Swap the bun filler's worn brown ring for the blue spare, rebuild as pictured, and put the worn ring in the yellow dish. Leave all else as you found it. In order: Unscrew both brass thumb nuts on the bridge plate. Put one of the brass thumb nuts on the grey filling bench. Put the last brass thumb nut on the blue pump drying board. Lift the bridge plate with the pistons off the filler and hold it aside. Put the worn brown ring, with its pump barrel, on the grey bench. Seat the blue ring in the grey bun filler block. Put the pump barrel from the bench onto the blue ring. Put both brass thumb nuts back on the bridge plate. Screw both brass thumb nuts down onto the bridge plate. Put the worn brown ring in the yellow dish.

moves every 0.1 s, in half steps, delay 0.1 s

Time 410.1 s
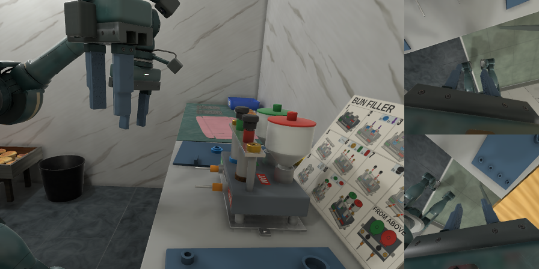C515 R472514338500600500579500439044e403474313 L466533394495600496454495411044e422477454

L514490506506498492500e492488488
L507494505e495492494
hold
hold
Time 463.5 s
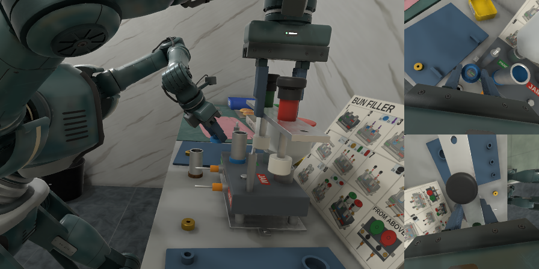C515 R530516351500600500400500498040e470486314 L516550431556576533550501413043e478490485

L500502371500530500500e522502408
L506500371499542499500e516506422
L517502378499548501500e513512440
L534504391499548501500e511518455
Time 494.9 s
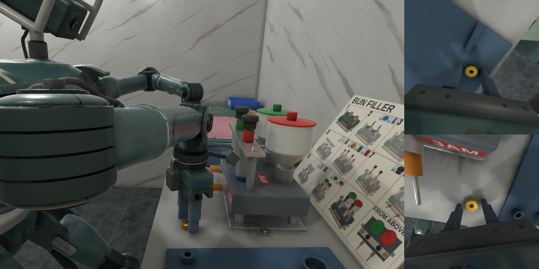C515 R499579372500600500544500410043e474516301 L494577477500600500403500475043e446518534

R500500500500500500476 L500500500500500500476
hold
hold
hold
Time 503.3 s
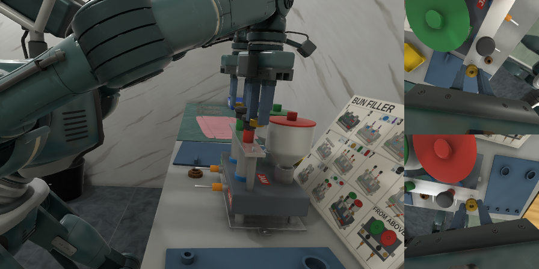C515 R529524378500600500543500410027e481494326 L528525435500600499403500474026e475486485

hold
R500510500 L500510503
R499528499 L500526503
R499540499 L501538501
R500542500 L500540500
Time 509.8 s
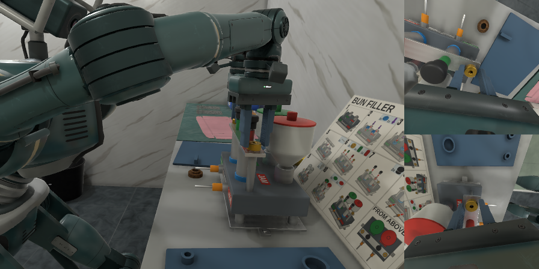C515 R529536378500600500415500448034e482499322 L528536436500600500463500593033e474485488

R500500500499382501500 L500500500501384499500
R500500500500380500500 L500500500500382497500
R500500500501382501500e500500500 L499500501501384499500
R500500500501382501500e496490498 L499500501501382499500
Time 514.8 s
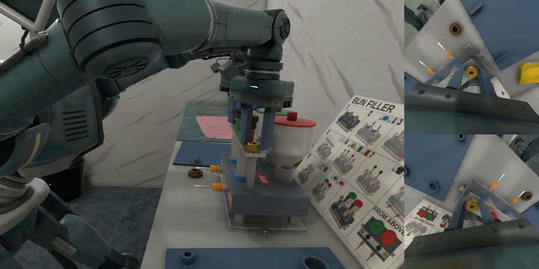C515 R529536378500600500413500548033e479493323 L528536436500600500560500580033e477491489

R500500500501382501500 L500500500500382497500
R500500500500384500500e503510497 L499500501500382497500e488476492
R500500500500384500500 L499500501501380499500
R500500500501382501500 L500498500501380499500
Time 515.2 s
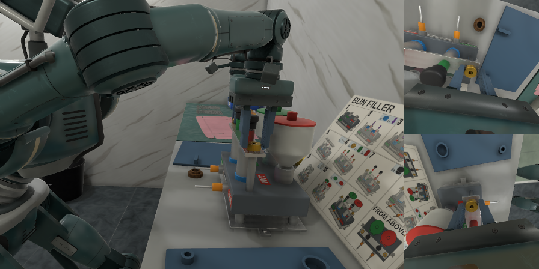C515 R529536378500600500407500463033e480496322 L528536436500600500475500597033e475486488

R500502500501382501500 L501500501501380499500
R500500500500384500500 L501500501503382497500
R500498500500380500500e504508499 L500500500502380496500
R500500500500380500500 L499500501500380497500
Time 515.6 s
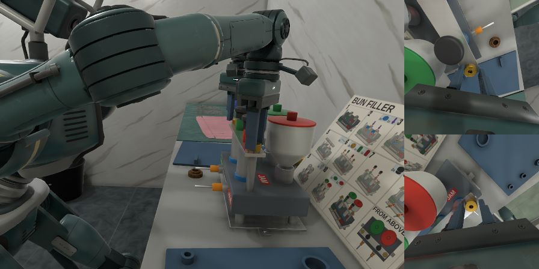C515 R529536378500600500470500405033e482499322 L528536436500600501409500541033e473482486

R500500500501398501487 L499500501501398499487
R500502500499482501500 L500500500500480500500e496494493
R500500500500570500500 L497500500500570503500
R500500497499612499500e494484500 L494500500500612503500
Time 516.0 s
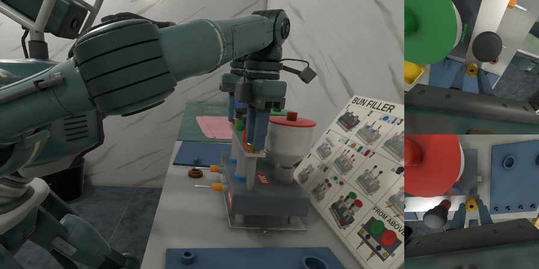C515 R529536378500600500508500400027e482500322 L528536436501600500400501503027e472481485

R500500497499620499500 L494500500498622504500
R500500497499622499500 L493500498500622506500
R500500497497622500500 L492500500501624504500
R500500497499620499500e493482504 L492500500501622504500
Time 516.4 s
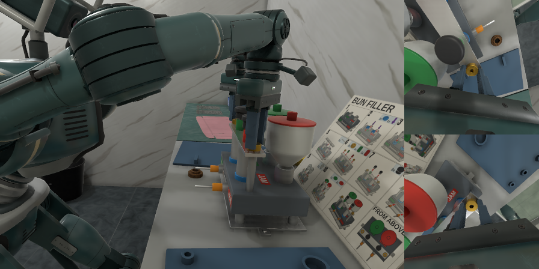C515 R529536378500600501428500431027e481497322 L529536436502600500439501579027e475486488

R500500497497622500500 L490500501501622507500
R500500497497622500500 L490500501503622506500e510518505
R500500497497622500500 L491500502503624506500e507514505
R500500497497622500500 L490500504503624506500
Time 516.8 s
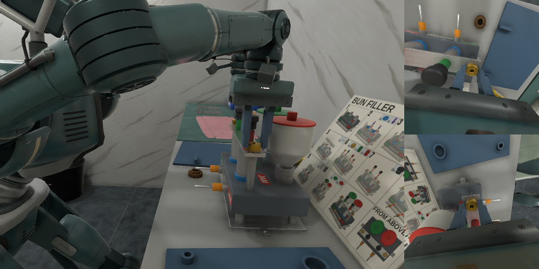C515 R529536378500600501401499513027e480494323 L529536435502600499524501597027e477490489

R500500497497622500500e491478505 L490500504503622506500
R500502497497620500500 L491500505504620504500
R500502497497620500500 L491500505504622504500
R500502497496620498500 L493500507503622506500
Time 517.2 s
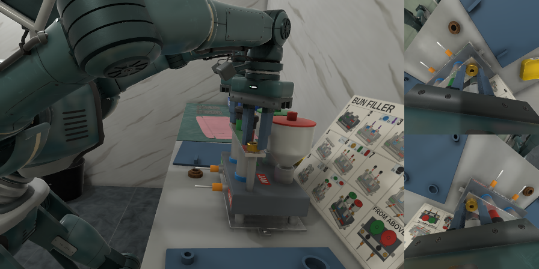C515 R529536378499600501448499586027e478490323 L529536435502600499591499542027e479494490

R500502497496622498500e488478508 L493500507501622504500
R500502497496622498500 L495500507501622504500
R500502497496620498500 L495500507503620506500e504510499
R500502497496622501500 L495500507503622506500
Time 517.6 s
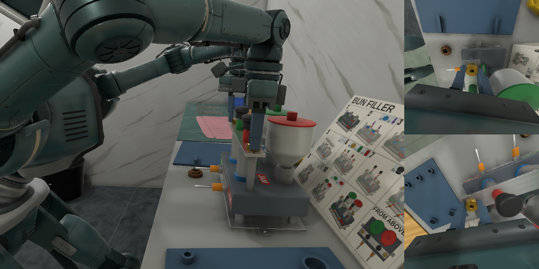C515 R529536378500600502535498594027e476486325 L528536435501600499589498455027e480497491

R500502497496620501500e488474516 L497500505501622504500
R500502497496622501500 L498500504501622504500
R500502497496620501500 L498500504503620503500
R499502499497620500500 L500500503503622503500
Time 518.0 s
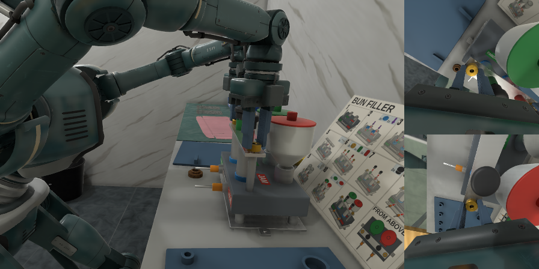C515 R530536378501600501595499531027e473481328 L528536435500600499520499402027e481501491

R499502499499612501500 L500500503503612503500
R499502499499572501500 L499500501501570501500
L500500500
hold
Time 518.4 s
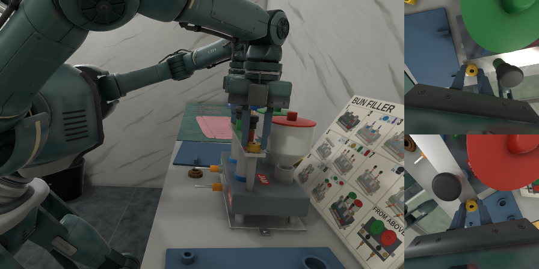C515 R530536378501600500594500467027e472478330 L528537436500600500456499410027e482503491

hold
R499502499499450501510e503506497 L500500500501450499510
R500502497500400503506 L500500500501400499507e494484500
R500500497501382501500 L500500500501384499500
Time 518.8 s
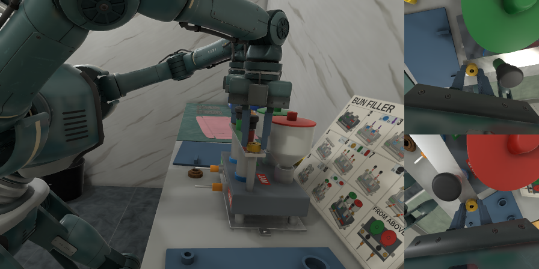C515 R529536378500600500600500491033e473480329 L528537436499600500480500402033e481501491

R500500500500380500500 L500500500500382497500
R499500501500382500500 L500500500500382497500
R500500500501382501500 L500498500501382499500
R500500500501380501500e509518492 L500500500501380499500e493482498
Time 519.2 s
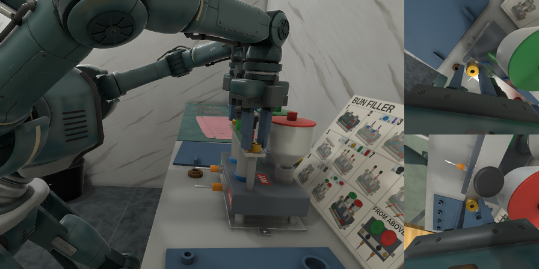C515 R529536378500600500569500572033e476485325 L528536436500600499564500423034e480499491

R501500499501382501500 L500500500500380497500
R501498501500380500500 L500500500500380497500
R500500500500382500500 L501500501501382499500
R500500500501382501500 L500500500501382499500e492480497
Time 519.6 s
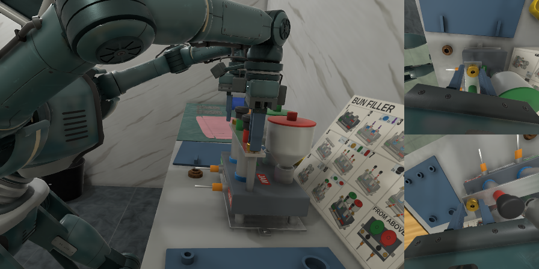C515 R530536378500600500486500599033e478489324 L528537436500600500600500503034e479495490

R500500500501382501500 L500500500500382497500
R500500500501380501500 L500500500502380496500
R500502500501382501500e504514496 L499500501501382499500
R500500500500382500500 L500500500500382497500
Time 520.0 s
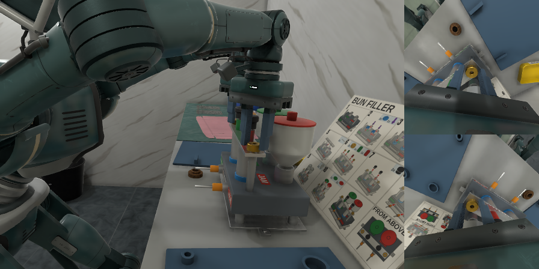C515 R529536378500600500414500550033e479493323 L528537436501600500560500580034e477491490

R500498500500382500500 L500500500500382497500e491478492
R500500500501382501500 L500500500501382499500
R500502500501380501500 L500500500501380499500
R500500500500382500500 L500500500500382497500
